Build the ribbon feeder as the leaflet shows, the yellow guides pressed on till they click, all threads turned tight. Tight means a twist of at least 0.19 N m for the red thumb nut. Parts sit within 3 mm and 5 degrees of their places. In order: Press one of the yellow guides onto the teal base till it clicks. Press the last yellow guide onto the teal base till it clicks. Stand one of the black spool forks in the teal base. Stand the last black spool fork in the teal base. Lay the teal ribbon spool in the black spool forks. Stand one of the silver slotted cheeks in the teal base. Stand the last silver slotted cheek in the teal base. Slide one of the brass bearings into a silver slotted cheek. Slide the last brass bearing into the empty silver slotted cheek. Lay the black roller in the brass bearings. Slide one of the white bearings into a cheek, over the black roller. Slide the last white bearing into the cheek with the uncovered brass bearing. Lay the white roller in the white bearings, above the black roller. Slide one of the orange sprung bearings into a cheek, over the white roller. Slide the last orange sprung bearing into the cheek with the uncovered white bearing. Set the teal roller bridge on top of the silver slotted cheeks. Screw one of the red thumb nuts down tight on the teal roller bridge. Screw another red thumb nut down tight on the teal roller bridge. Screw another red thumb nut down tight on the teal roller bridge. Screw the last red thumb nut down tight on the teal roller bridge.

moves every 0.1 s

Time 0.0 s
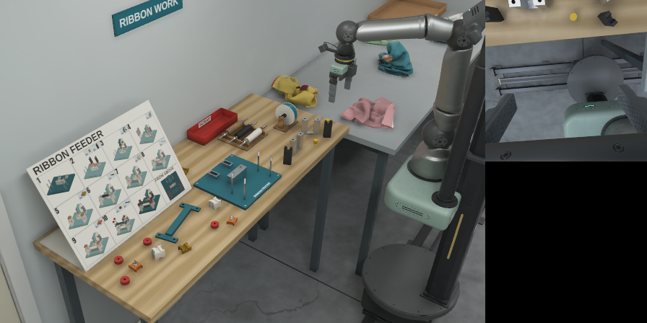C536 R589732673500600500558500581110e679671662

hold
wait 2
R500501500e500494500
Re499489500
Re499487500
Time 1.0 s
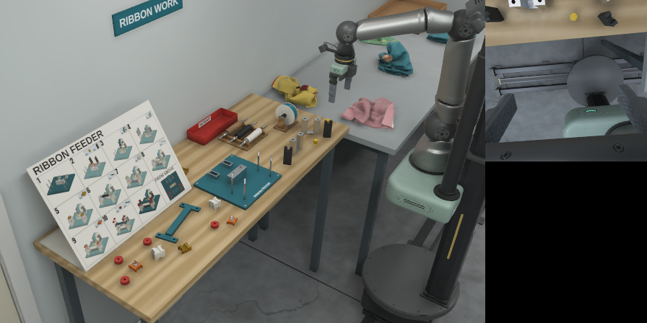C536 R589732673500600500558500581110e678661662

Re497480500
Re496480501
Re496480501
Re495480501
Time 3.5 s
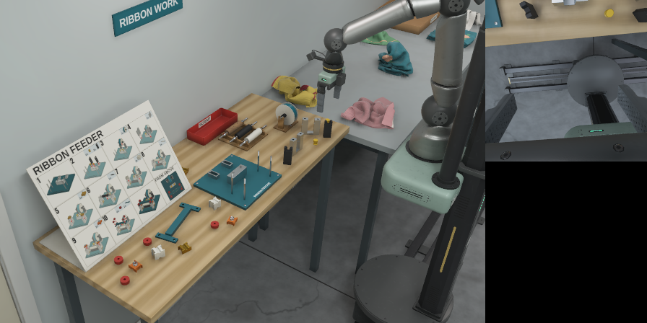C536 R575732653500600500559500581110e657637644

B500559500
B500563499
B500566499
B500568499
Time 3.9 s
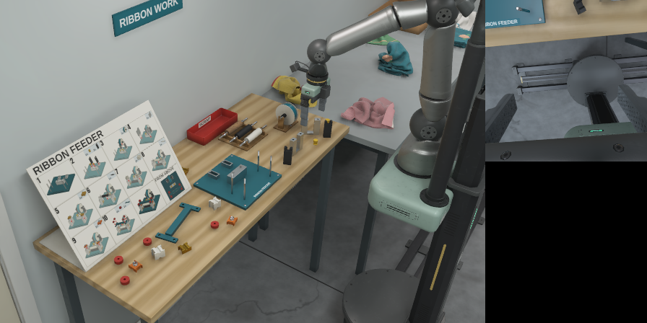C536 R559732631500600500559500581110e641637621

B499568500
B499568500
B500567499
B500565499
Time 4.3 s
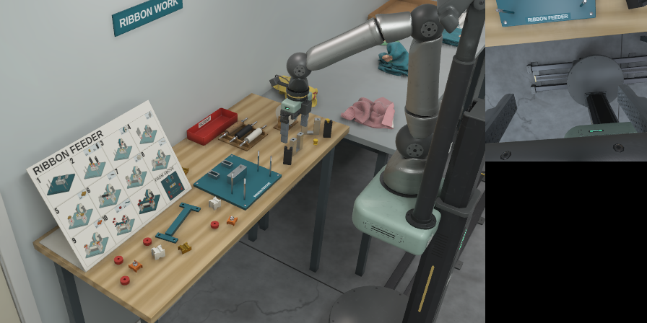C536 R541732606500600500559500581110e623637596

B500561500
B500557500
B500553499
B499547499
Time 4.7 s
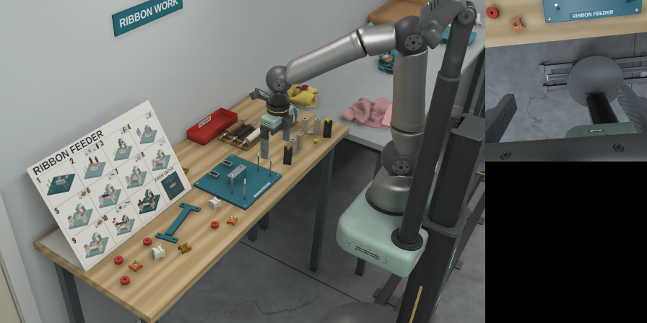C536 R526732585500600500559500581110e608637575

B499541500
B500533500
B500526500
B500519500
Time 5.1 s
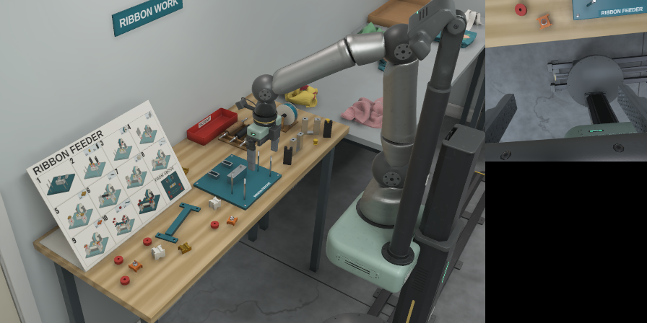C536 R517732572500600500559500581110e599637562

B500511500
hold
hold
hold
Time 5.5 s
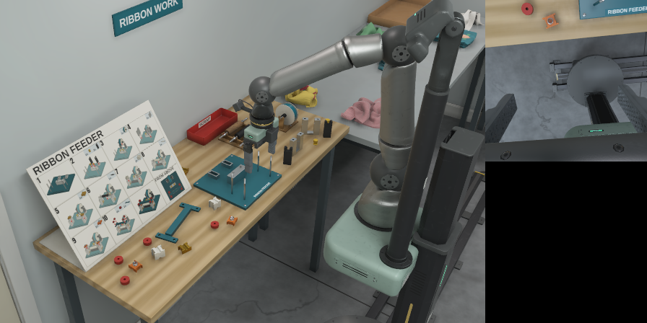C536 R515732570500600500559500581110e597637560

hold
hold
R506504514500500500497
R513508529500500500491
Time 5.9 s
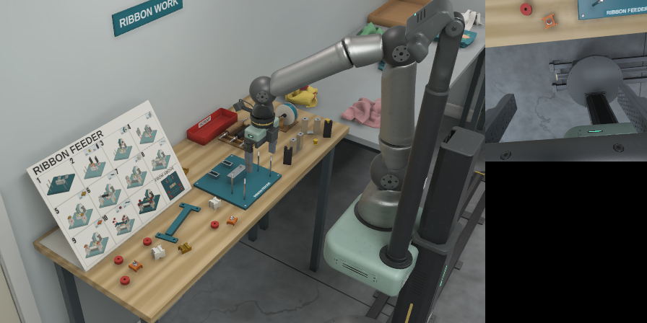C536 R516733572500600500559500581107e598637560

R519510542
R523513550500500500494
R525514553
R525514554500500500494
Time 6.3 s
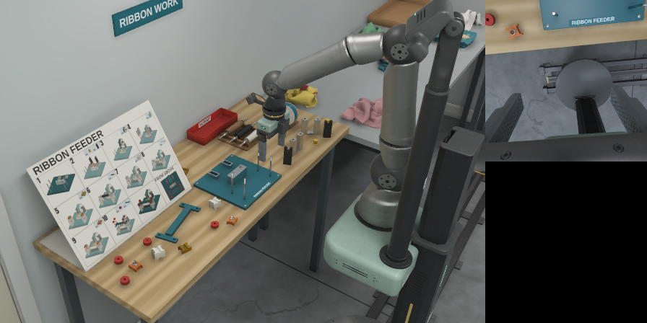C536 R526739593500600499559501581095e600637562

R525514554
R525515555501500500495
R525515554
R524514554501500500494
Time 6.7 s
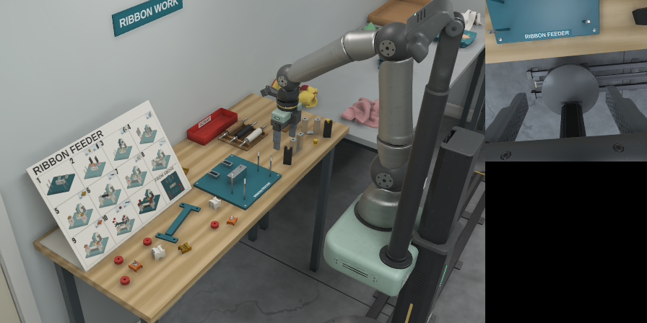C536 R538745617500600499559501581084e596637568

R524514554
R525514554500500499494
R525514554
R524514554501500500494
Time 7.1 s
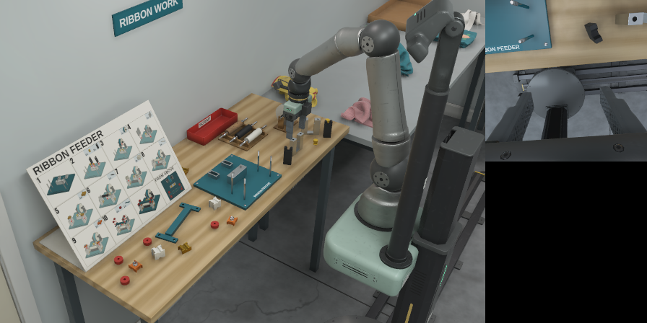C536 R550751641500600499559501581072e589640579

R525514554
R525515554501500500495
R525515554
R525514554500500500494
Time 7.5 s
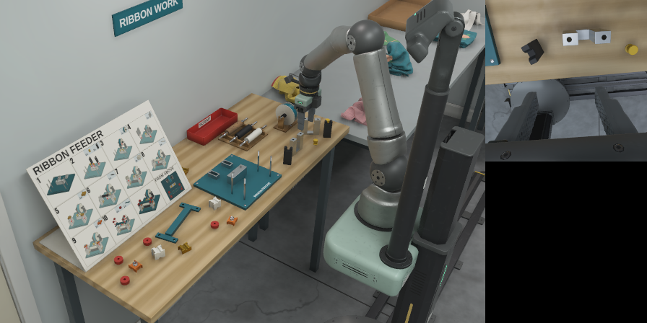C536 R562758665500600500559500581061e584647595

R524514554
R524514555501500500494
R524514554
R525514554501500500494
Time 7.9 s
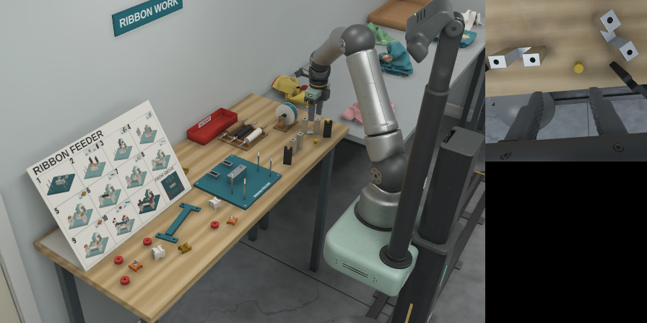C536 R573764689500600500559500581049e584658614

R525515554
R524515554500500500495
R524515553
R523517551501500500497
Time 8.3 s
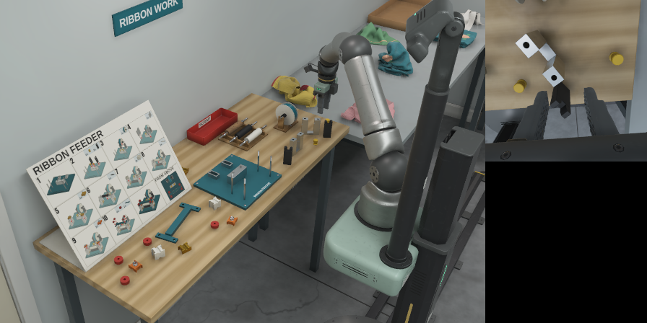C536 R585771713500600499558501581038e588674632

R519523543
R514530533
R508533520
R503531509
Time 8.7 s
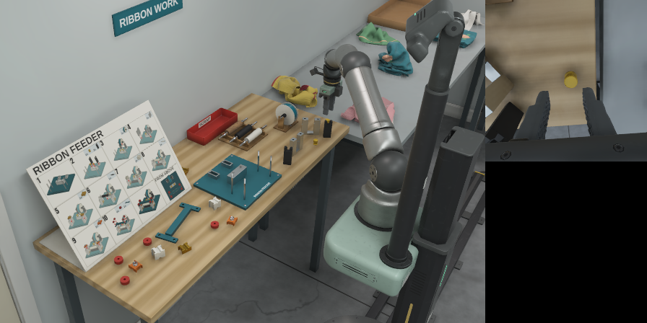C536 R592784728500600499559501581035e593692644

R501518503
R500506500
hold
hold
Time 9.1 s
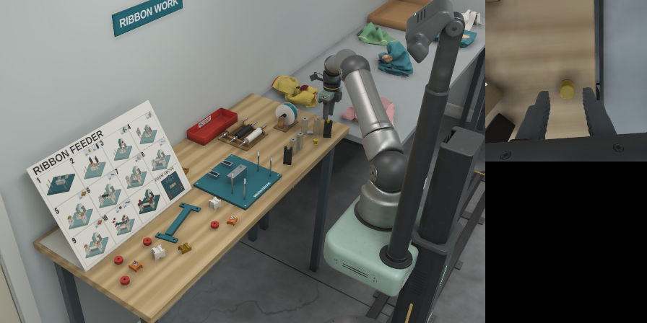C536 R592788729500600500559500581035e593695645

R500506500
R500513500
R500516500
R500514501
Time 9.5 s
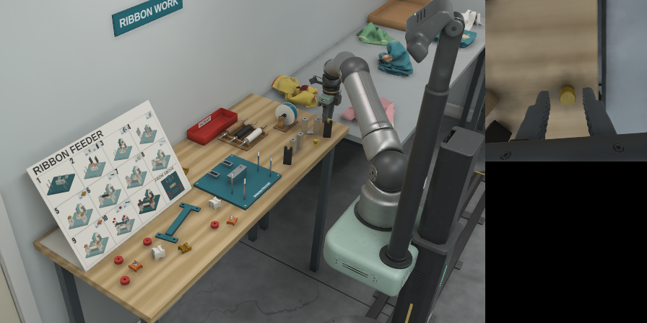C536 R592792729500600500559500581035e593697646

R500508501
R500503500
hold
R500500500500500500489
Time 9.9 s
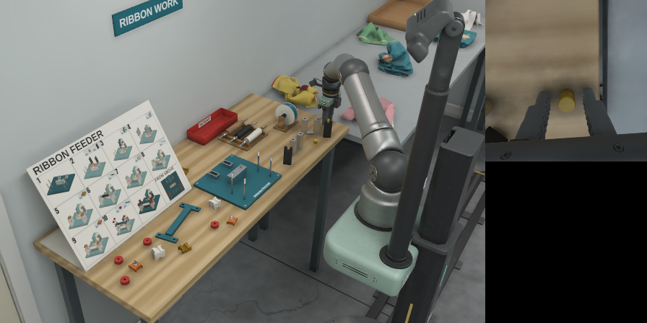C536 R592795729500600500559500581035e593698647

hold
hold
hold
R500500500500500500476
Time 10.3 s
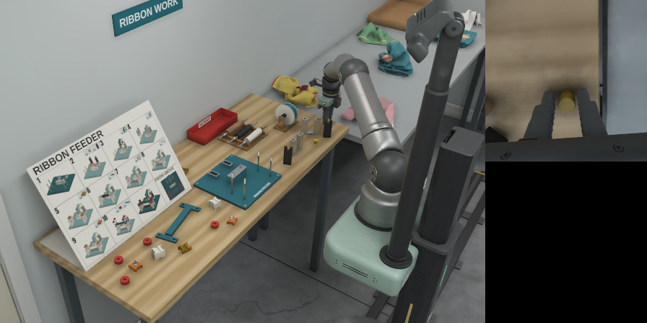C536 R592795729500600500559500581016e593698647

hold
hold
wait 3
R500487499
R498471497
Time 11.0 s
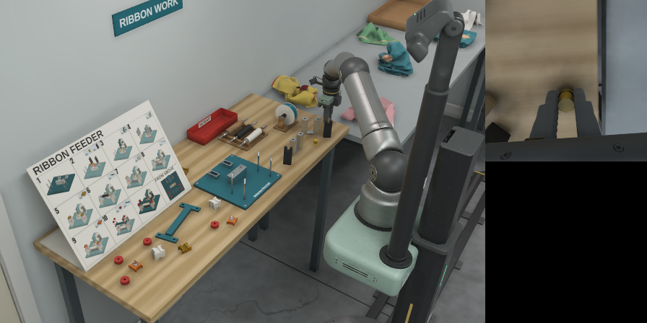C536 R592791729500600500559500581016e593697646

R492458490
R483455482e488464479
R472466470e481462474
R463482461
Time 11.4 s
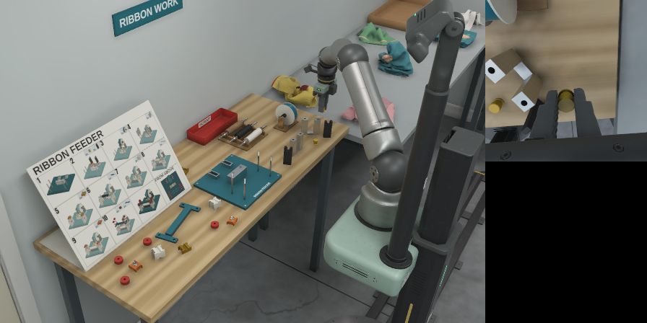C536 R582775719500600500559500581016e588682637

R460492457
R460497455
R459500455
R459500455
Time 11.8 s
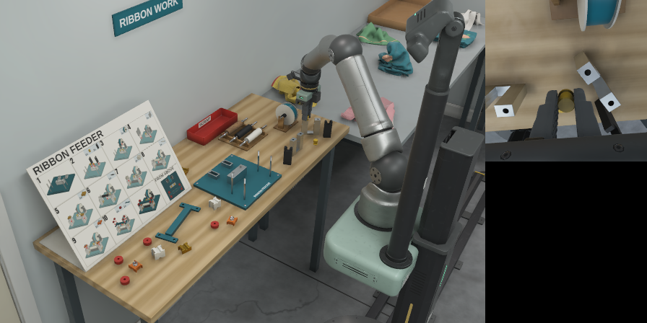C536 R564774699500600500559500581016e579669624

R459500456
R459500456
R459500455
R459500455
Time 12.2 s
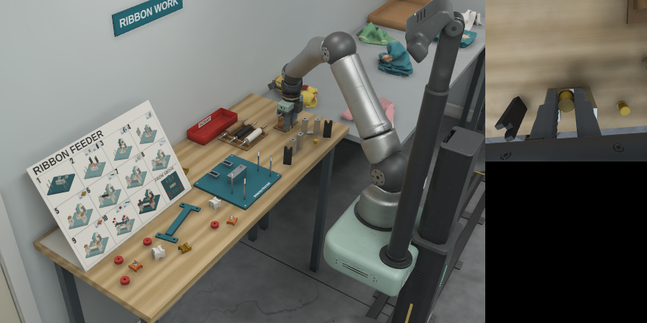C536 R547774682500600500559500581016e571662612

R459500456
R459500456
R459499455
R459500455e483496474
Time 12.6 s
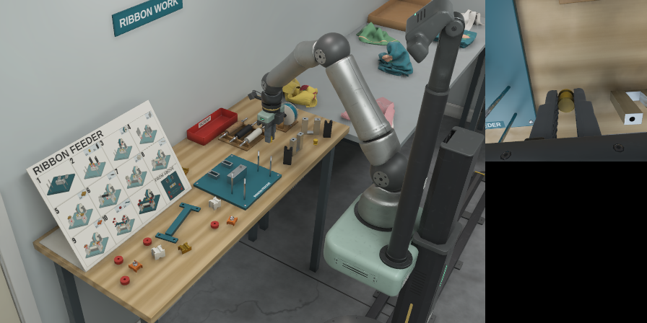C536 R526774660500600500559500581016e564658601

R459500456
R459500456
R459500456
R461502458
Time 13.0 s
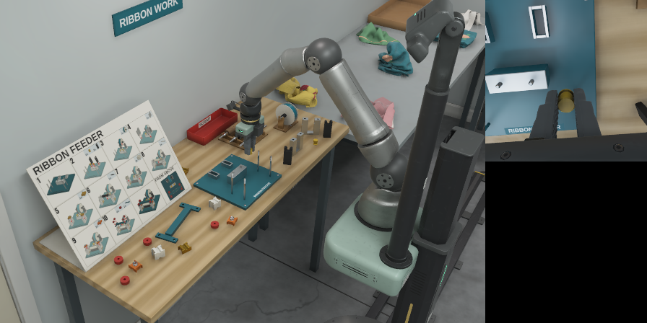C536 R507774640500600500559500581016e557658591

R473511471
R487519485
R495514495
hold
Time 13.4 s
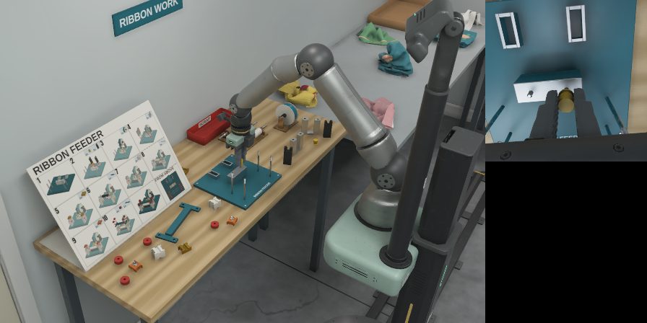C536 R501779634500600500559500581016e551661588

R500500500
hold
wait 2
R500502501500499500500
R500504501
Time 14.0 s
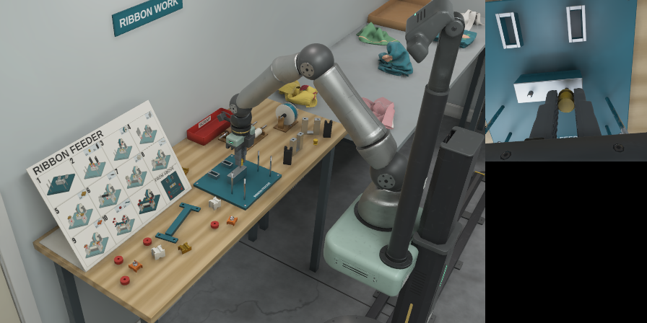C536 R501780634500600500558500581016e551661588

R500506500
R501507500
R500507500
R500506500
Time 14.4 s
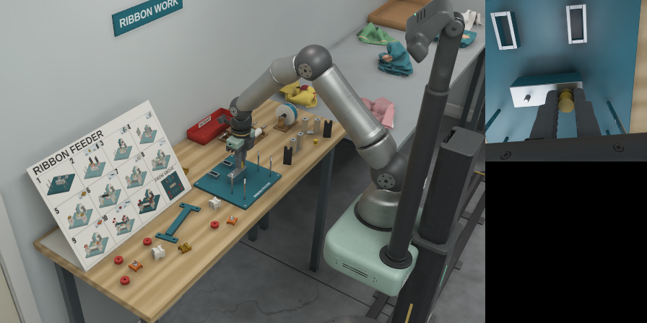C536 R502783634500600500558500582016e550662589

R500507500
R500509500
R500512500
R500514500
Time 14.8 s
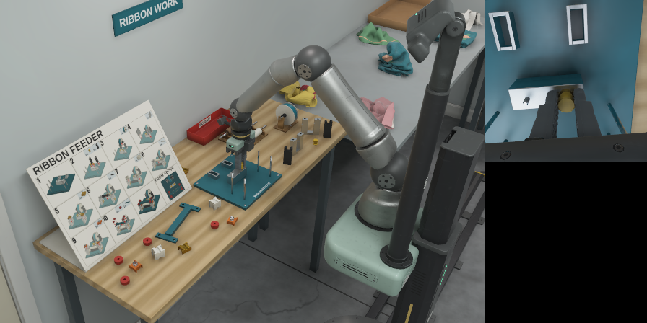C536 R501784634500600500558500582016e550663590

R500515500
R501512500
R501508500
R501505500
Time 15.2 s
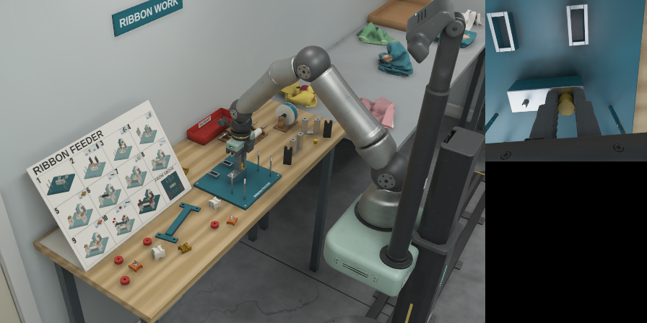C536 R501785634500600500558500582016e549663590

R501500500
R501495500
R501494500
hold
hold
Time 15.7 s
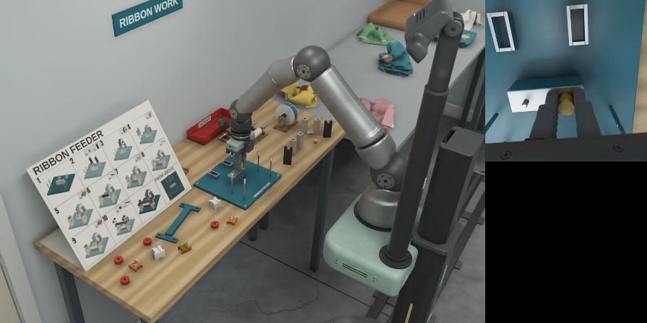C536 R501785634500600500558500582016e550663590

R501494500500500500512
hold
hold
hold
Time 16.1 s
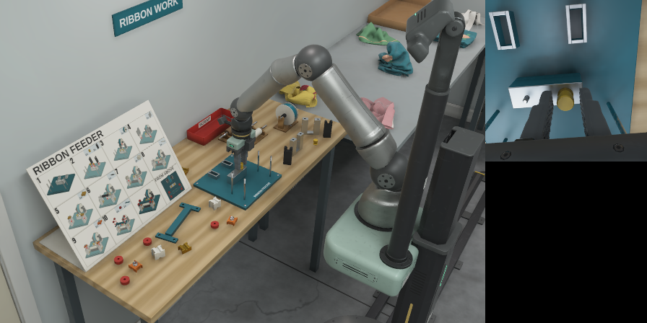C536 R502783634500600500558500582028e550662590

hold
hold
R500485500
R503470502
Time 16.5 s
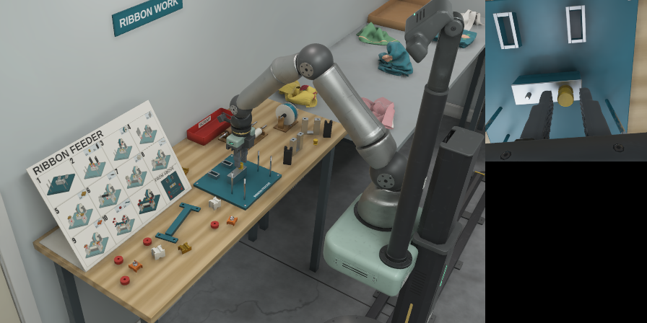C536 R502779635500600500558500582028e551661589

R516463512
R529465524
R541478533
R548493537500500499503
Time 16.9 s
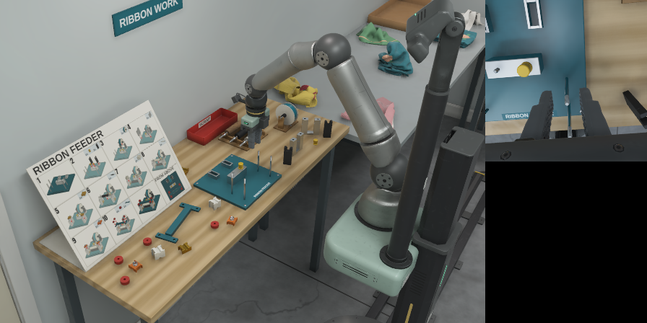C536 R517767646500600500558500582031e562654589

R549500539
R550500539
R550500539e515500517
R550500540e514502518
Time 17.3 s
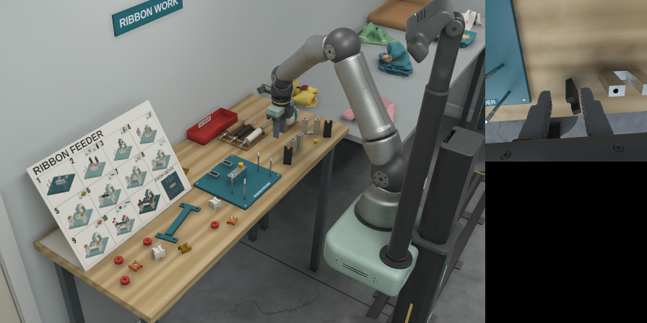C536 R539767663500600500558500582031e570653597

R549500540e515503521
R550500540500501500503e515505522
R549502539
R547504538
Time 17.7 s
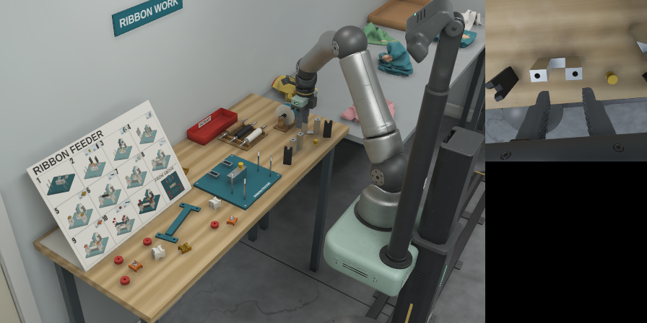C536 R562767680500600500558500581034e577655607

R542513533
R534524526
R522532517
R512536510
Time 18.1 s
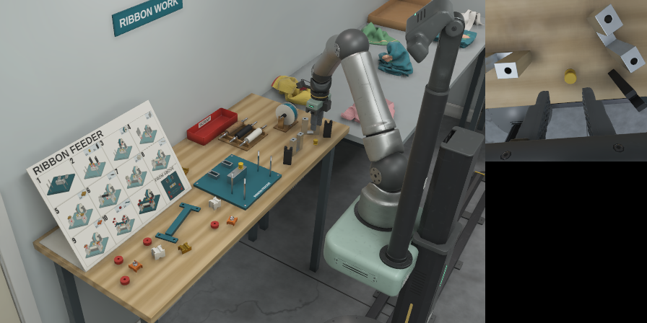C536 R575778690500600500558500581034e582662618

R505534504
R501528501
R500516500
hold
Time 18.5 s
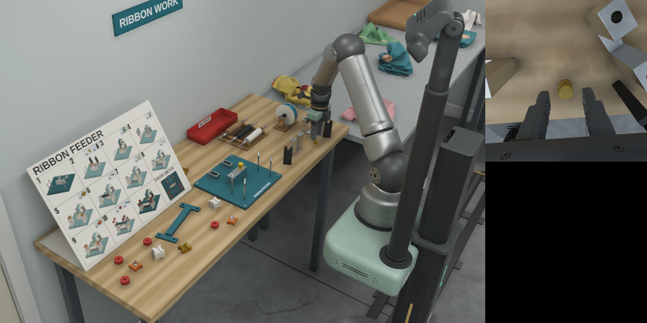C536 R576789690500600500558500581034e581668624

hold
hold
R500507500
R500513500
R499516500
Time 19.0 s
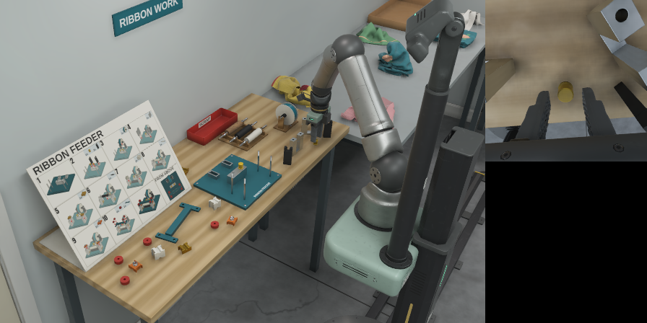C536 R576791690500600500558500581034e581670626

R499514500
R500509500
hold
hold
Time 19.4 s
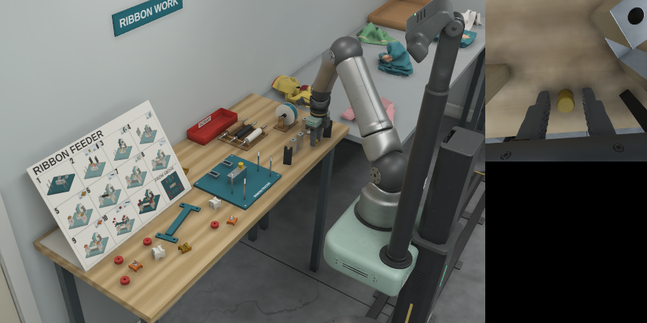C536 R576795690500600500558500581034e580672627

R500500500500500500489
hold
hold
hold
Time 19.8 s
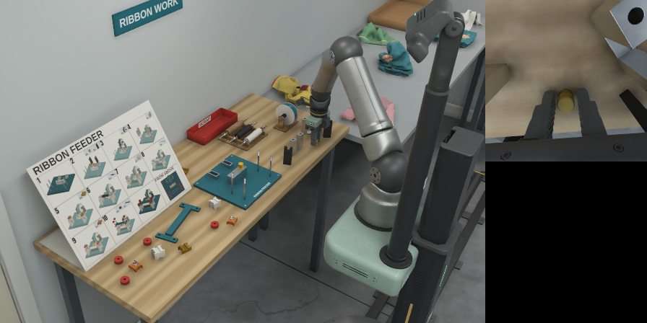C536 R576795690500600500558500581023e580672627

R500500500500500500477
hold
hold
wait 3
R500485499
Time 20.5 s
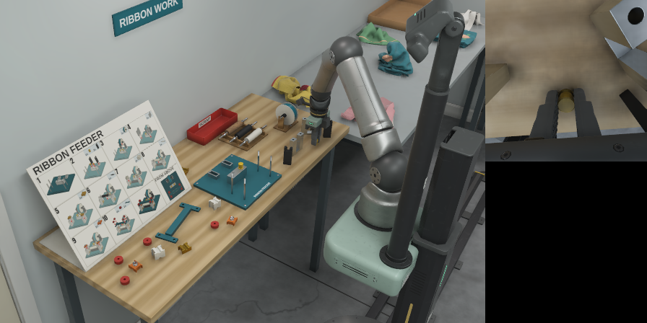C536 R576795690500600500558500581016e580672627

R500469499
R497454497
R492447494
R481451484
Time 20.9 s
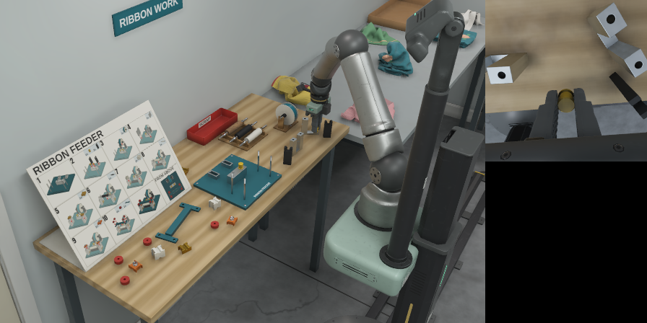C536 R574777689500600500558500581016e582662618

R468464473
R458480465
R455493462
R453499461e483493476
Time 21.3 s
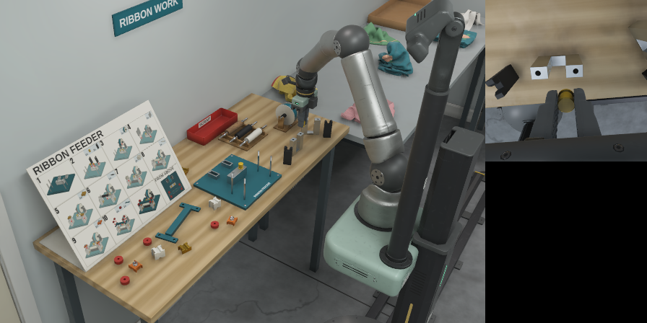C536 R557766675500600500558500581016e577654605

R453500460e482495477
R453501460
R453500461
R453500460
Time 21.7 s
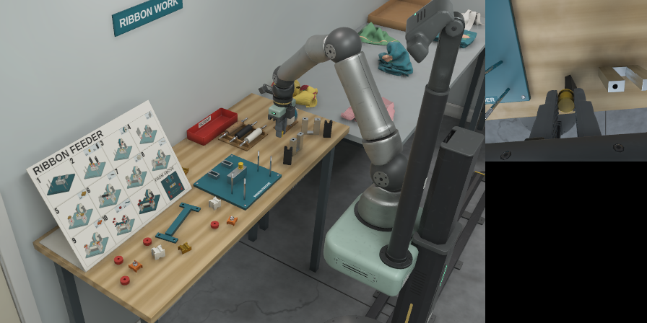C536 R535766658500600500559500581016e570652595

R453500460
R453500461
R453500461
R454501460
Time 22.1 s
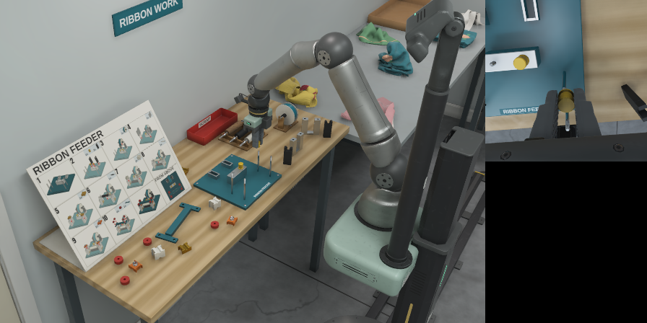C536 R514766640501600500558500581016e562653587

R455503462
R462514469
R472525477
R485529487
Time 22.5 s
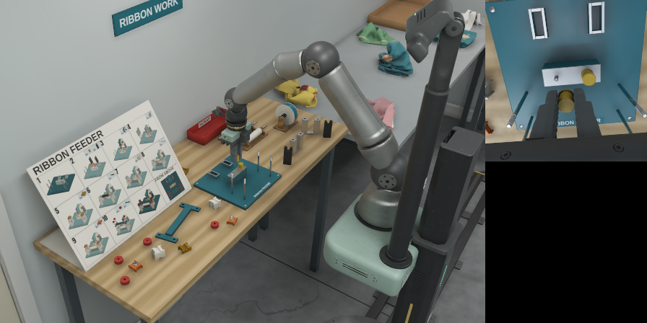C536 R497772627501600500559499581016e553658583

R495526495
R499515499
R500505500
hold
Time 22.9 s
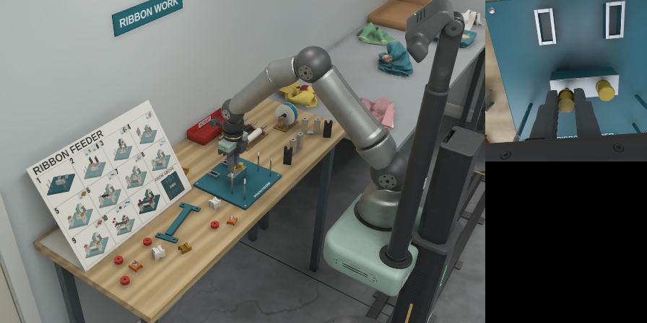C536 R495780625500600500558500581016e549661584

hold
hold
hold
R500502500
R500504500499500500500
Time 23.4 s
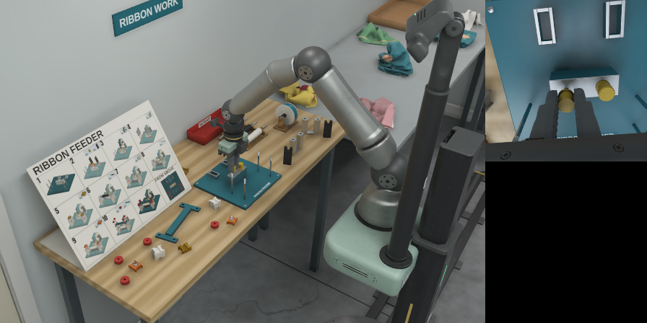C536 R495780625500600500558500581016e549661584

R500506500
R500507501
R500506500
R500506500
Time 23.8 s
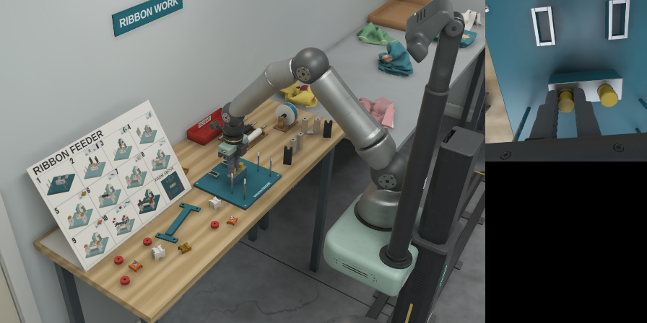C536 R495783625500600499558501581016e548663585

R500508500
R500509500
R500512500
R501515500500500500500
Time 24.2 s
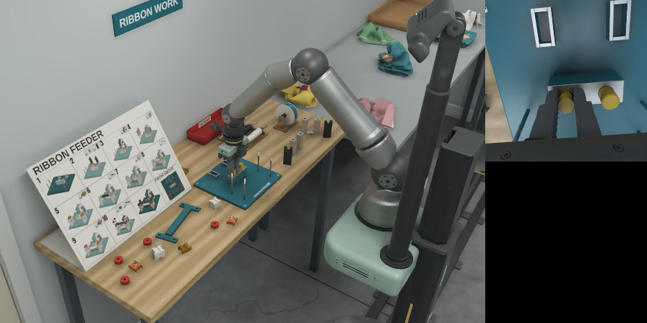C536 R495784625500600500558501581017e547663586

R501515500
R501512500
R501508500
R501505500
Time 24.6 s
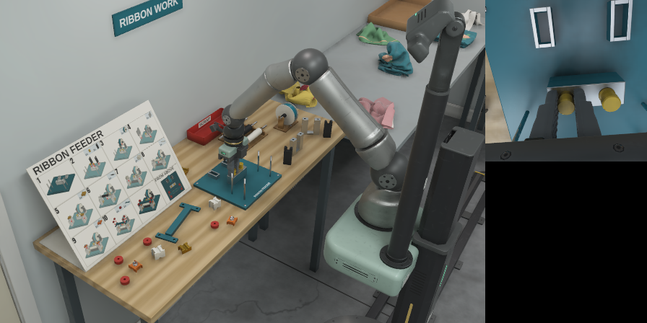C536 R495785625500600500558500581016e547663586

R501500500
R501496500
R501495500
hold
hold
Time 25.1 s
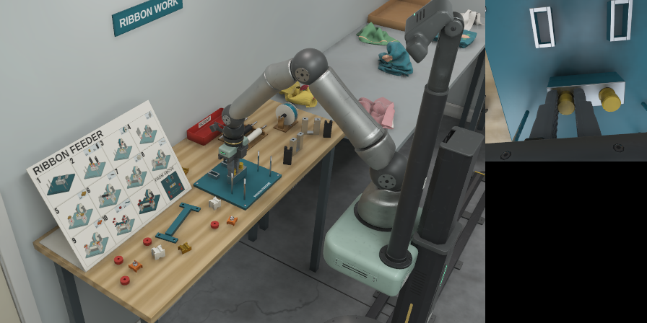C536 R495785625500600500558501581016e547663586

R501495500500500500512
hold
hold
hold
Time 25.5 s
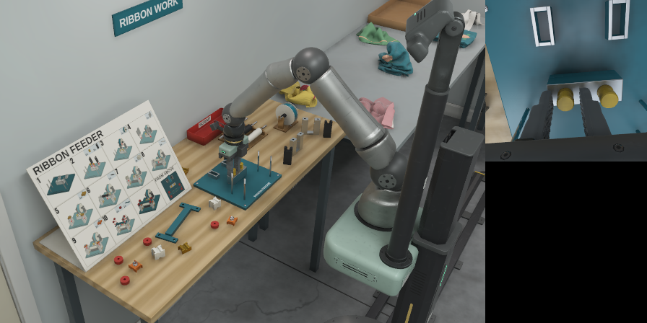C536 R495784625500600500558500581028e548663586

hold
hold
R500487500
R502474501
R511464507500498500500
